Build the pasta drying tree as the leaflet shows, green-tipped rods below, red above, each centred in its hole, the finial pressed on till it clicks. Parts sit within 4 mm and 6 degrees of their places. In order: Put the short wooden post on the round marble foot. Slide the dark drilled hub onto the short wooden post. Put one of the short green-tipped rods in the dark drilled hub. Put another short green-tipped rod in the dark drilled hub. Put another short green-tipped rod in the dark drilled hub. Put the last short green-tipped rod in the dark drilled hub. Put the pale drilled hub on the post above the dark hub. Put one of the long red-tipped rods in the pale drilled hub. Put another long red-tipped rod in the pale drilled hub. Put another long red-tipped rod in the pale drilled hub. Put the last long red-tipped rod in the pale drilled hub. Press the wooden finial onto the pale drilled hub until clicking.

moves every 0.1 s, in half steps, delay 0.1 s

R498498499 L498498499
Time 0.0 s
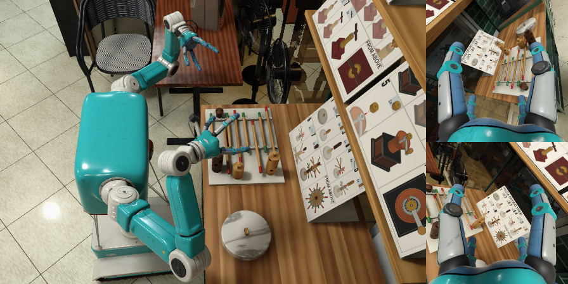C552 R518710422569524568569508428126t500427623i572500623m500572623r428500623e492753341 L494736541558524423421495439126t500573623i573500623m500427623r427500623e449793595

R498494499 L498494499
R496486500e494488495 L498488499e492490503
R496478500e487476490 L496478500e487478505
R494468499e485468489 L496468500e484468506
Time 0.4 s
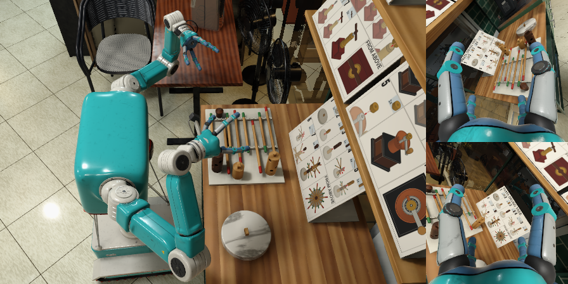C552 R518708422569524568569508428126t500427623i572500623m500572623r428500623e490750340 L494734541558524422421495439126t500573623i573500623m500427623r427500623e448790595

R496462498e486462492 L496460498e485462504
R498452499e487454494 L498452499e486454502
R498446499501500498500e487448494 L497446501501500498500e488448503
R497444501e488448497 L497444501e489446504
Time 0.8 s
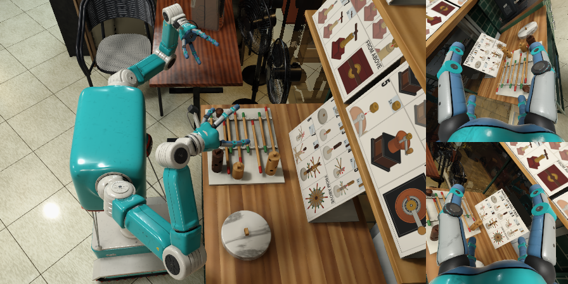C552 R517698422569523568569508428126t500427623i572500623m500572623r428500623e487740339 L494724541559524423421496439126t500573623i573500623m500427623r427500623e445780596

R498450499e490452498 L498450499e490450502
R498452499e492454499 L498452499e491454500
R498454499e491454496 L498454499e491456500
R497454501e491454496 L498454499e491456500
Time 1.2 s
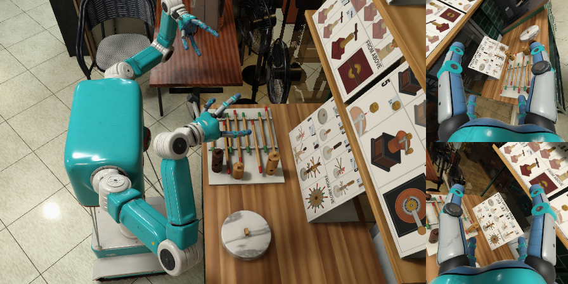C552 R517688422569523568569508428126t500427623i572500623m500572623r428500623e485730338 L493714541559524423421496439126t500573623i573500623m500427623r427500623e443769597

R498454499e493454497 L500454500e491456500
R500452500e494454499 L500454500e493454501
R500456500e494456499 L498456499e493458501
R498460499e495458498 L497458501e493460501
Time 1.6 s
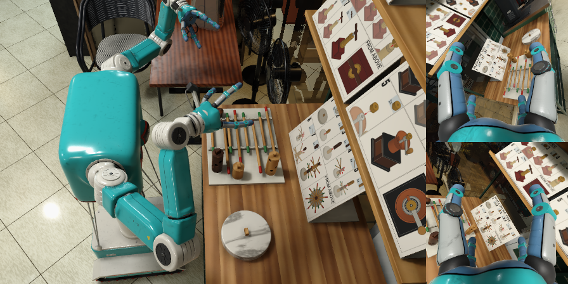C552 R518679422569523568569508428126t500427623i572500623m500572623r428500623e484720338 L494705541559524423421496439126t500573623i573500623m500427623r427500623e441759597

R498456499e495458498 L497456501e493458501
R498456499e495456498 L498456499e493458501
R497454501e495454498 L500456500e494456499
R497454501e495454498 L500454500e494454499
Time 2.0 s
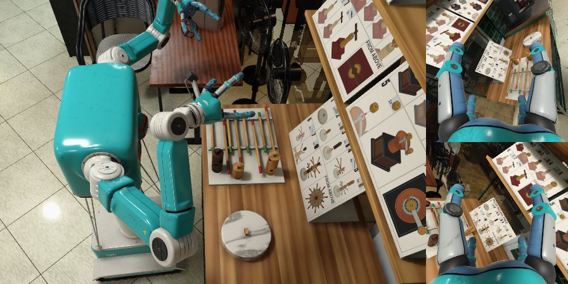C552 R518670422569523568569508428126t500427623i572500623m500572623r428500623e483711337 L494696541559524423421496439126t500573623i573500623m500427623r427500623e440750597

R498452499e496452500 L498452499e495452502
R500456500e496456498 L498456499e495456502
R500458500e496458498 L500458500e495458502
R498458499e496458498 L500458500e495460502
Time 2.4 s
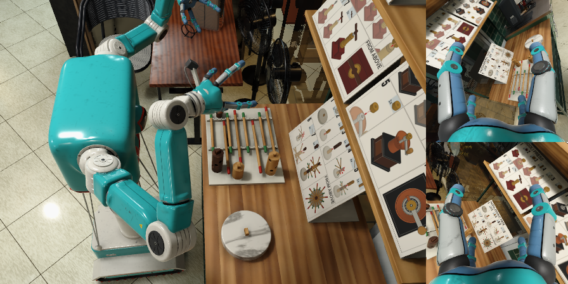C552 R518660422569523568569508428126t500427623i572500623m500572623r428500623e482701337 L494687541559524423421496439126t500573623i573500623m500427623r427500623e439740597

R498460499499500502500e496460498 L497458501e495460502
R498462499e496462498 L497460501e495462502
R500462500e496464498 L498464499499500502500e496464500
R500460500e496462498 L498462499e496462500
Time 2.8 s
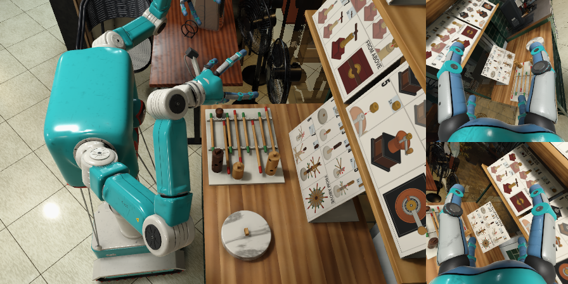C552 R518652422569524568569508428126t500427623i572500623m500572623r428500623e481693337 L494678541558524422421495439126t500573623i573500623m500427623r427500623e438732597

R498460499e497462497 L498460499e495460502
R498460499e495462496 L500460500e492460503
R498464499e494464493 L500466500e490464502
R498474499e494470493 L498474499e491474500
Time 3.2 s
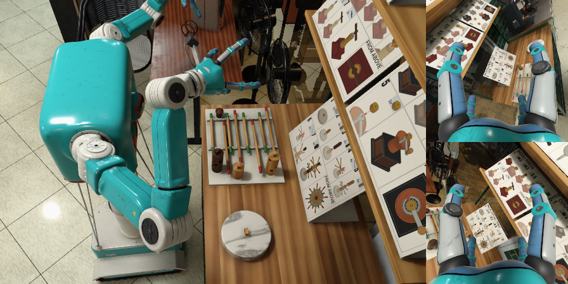C552 R518645422569524568569508428126t500427623i572500623m500572623r428500623e480685336 L494671541558524422421495439126t500573623i573500623m500427623r427500623e436723598

R498484499e496482494 L498482499e493484501
Re497492497 Le495492502
hold
hold
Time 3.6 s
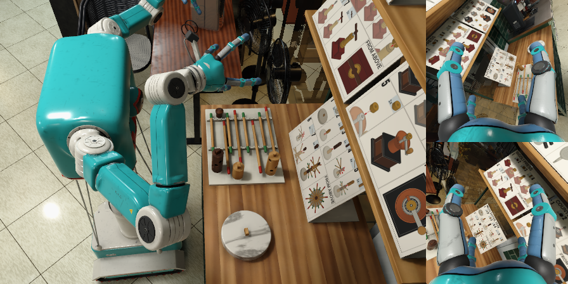C552 R518643422569524568569508428126t500427623i572500623m500572623r428500623e479682335 L494669541558524422421495439126t500573623i573500623m500427623r427500623e435721598

hold
hold
R497496501 B497500500
B489500500
B479500500
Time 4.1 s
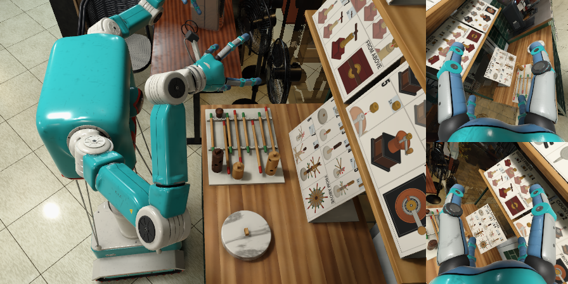C552 R517644422569524568569508428126t500427623i572500623m500572623r428500623e477682335 L493670541558524422421495439126t500573623i573500623m500427623r427500623e433721598

B469500500
B460500499
B451500499
B443500499
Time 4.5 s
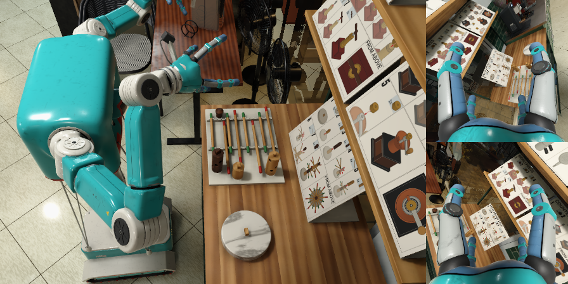C552 R497643419569524568569508428126t500427623i572500623m500572623r428500623e461682333 L473670538558524422421495439126t500573623i573500623m500427623r427500623e417721595

B438500499
B434500499
B431500498
B432500498
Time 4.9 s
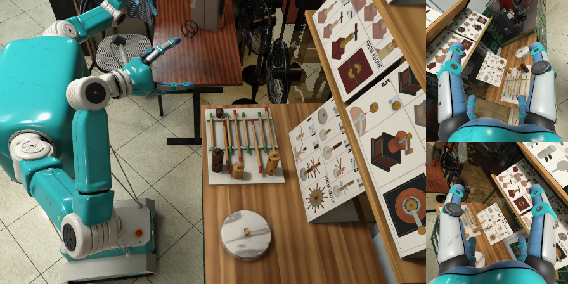C552 R468643415569524568569508428126t500427623i572500623m500572623r428500623e433682329 L445669534558524422421495439126t500573623i573500623m500427623r427500623e389721592

B433500498
B437500498
B442501498
B450501498
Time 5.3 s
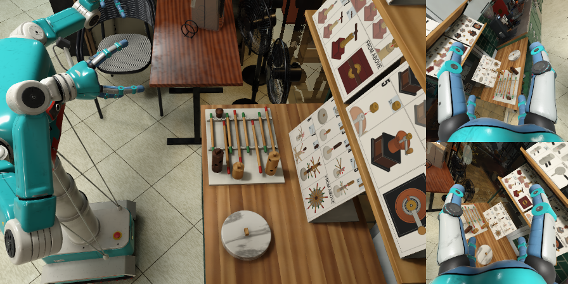C552 R445643411569524568568508427126t500427623i572500623m500572623r428500623e406682325 L422669531558524422421495439126t500573623i573500623m500427623r427500623e363721588

B458500500
B467500501
B478500501
B489500501
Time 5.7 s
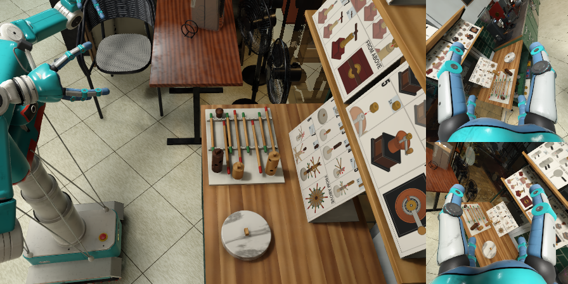C552 R430643409570524568568508427126t500427623i572500623m500572623r428500623e392682323 L407669528558524422421495439126t500573623i573500623m500427623r427500623e349721586

B497500497
B500500488
B500500475
B501499462
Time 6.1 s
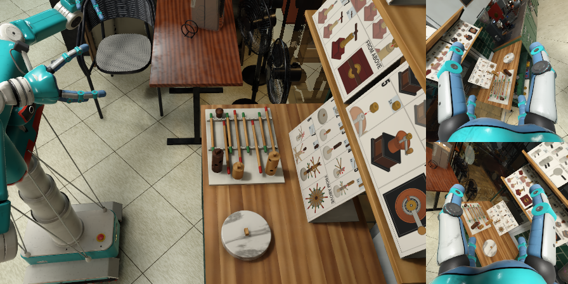C552 R429643406572524565566508425126t500427623i572500623m500572623r428500623e387682321 L410670526555524420419495442126t500573623i573500623m500427623r427500623e353721585

R491496496 L495496498 B501498453
R502498496 L503498497 B501497443
B501497433
B501495428
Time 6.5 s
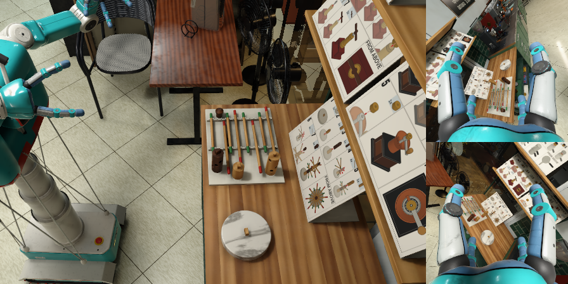C552 R420643388583524551551508414126t500427623i572500623m500572623r428500623e366682313 L423669509539524411409495458126t500573623i573500623m500427623r427500623e375721579

L498498499 B500493426
R498498499 B500491422
B500489421
B500487423
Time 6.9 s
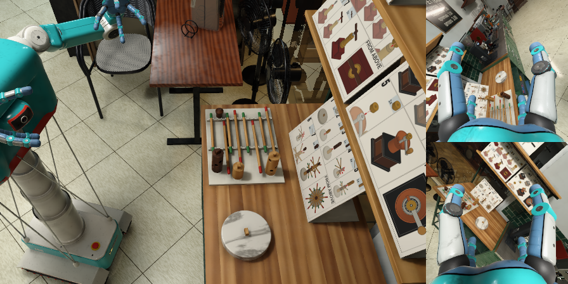C552 R407643371591524534533508406126t500427623i572500623m500572623r428500623e336682308 L434669489521524405403495477126t500573623i573500623m500427623r427500623e404721565

B501484426
B502482431
B503480438
B503479448
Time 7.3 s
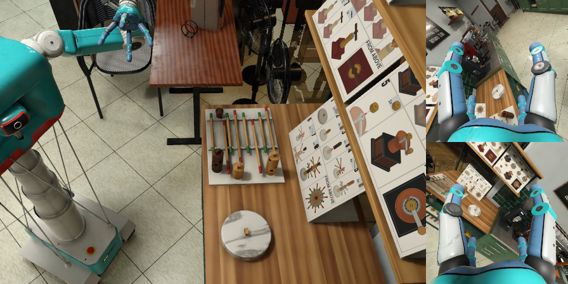C552 R390643356596524514513508401126t500427623i572500623m500572623r428500623e307682309 L441669466501524403400495497126t500573623i573500623m500427623r427500623e427721547

B503477459
R501498503 B503475472
B503474483
L499498502
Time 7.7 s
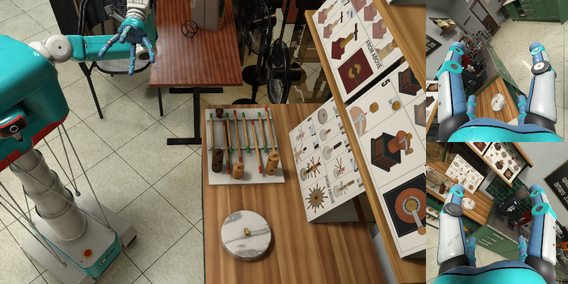C552 R382643350597524505503508400126t500427623i572500623m500572623r428500623e295682311 L443669455492524403400495507126t500573623i573500623m500427623r427500623e437721537

B507473501
B515473506
R503498497 B526473523
B535474534
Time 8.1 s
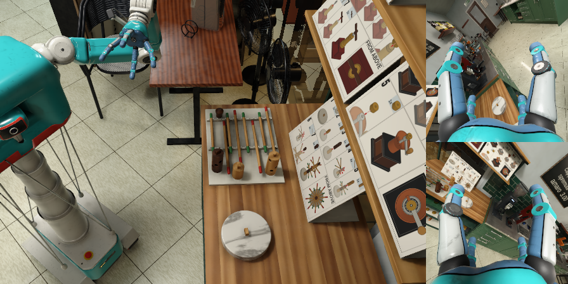C552 R383643346597524502500508400126t500427623i572500623m500572623r428500623e296682309 L447669449489524403401495510126t500573623i573500623m500427623r427500623e445721530

L509500500 B543476543
R499498502 B551478550
L494496504 B558480554
B564482557
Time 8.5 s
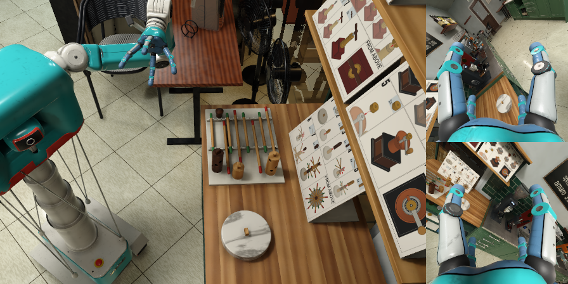C552 R409643336597524508507508401126t500427623i572500623m500572623r428500623e321682296 L467669443495524403400495504126t500573623i573500623m500427623r427500623e457721525

R509500500 B567484559
B570486561
B571489560
B572491559
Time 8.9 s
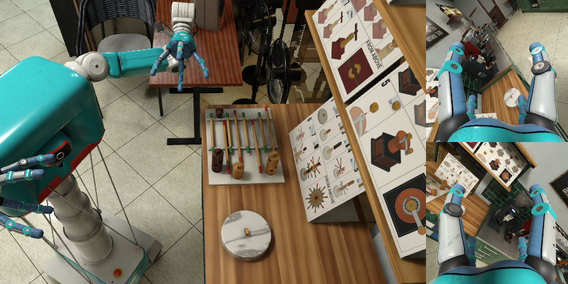C552 R439643328596524516515508401126t500427623i572500623m500572623r428500623e357682280 L487669439503524403400495496126t500573623i573500623m500427623r427500623e472721520

R501498503 L501498503 B570493558
B566495557
B560497554
B554499550
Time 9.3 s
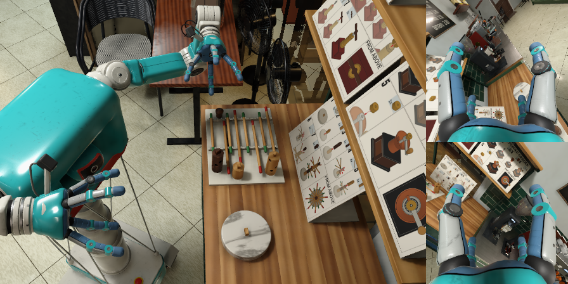C552 R471643323594524525523508403126t500427623i572500623m500572623r428500623e394682267 L510669438512524404401495487126t500573623i573500623m500427623r427500623e486721517

B547500541
B537502531
L498498499 B526502525
B516503515
